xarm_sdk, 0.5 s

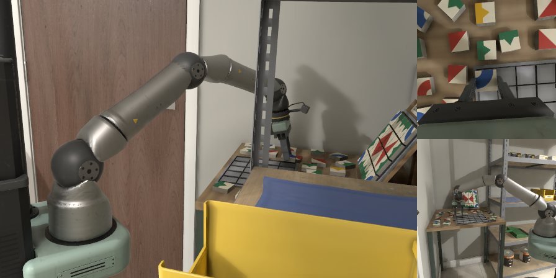R 752 16 39, 17 -20 -96, -78 -62 0, 47. Base. Camera -231 -885 443, 56 78 -27, 82 -58 3
arm.set_servo_cartesian([752.4, 16.3, 38.7, -179.8, -15.3, -51.6])
arm.set_gripper_position(364)
base.move(0.0, 0.0, 0.0)

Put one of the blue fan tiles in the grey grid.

arm.set_servo_cartesian([752.4, 16.3, 20.0, -179.9, -15.3, -52.0])
arm.set_gripper_position(472)
base.move(-0.1, 0.1, 0.0)
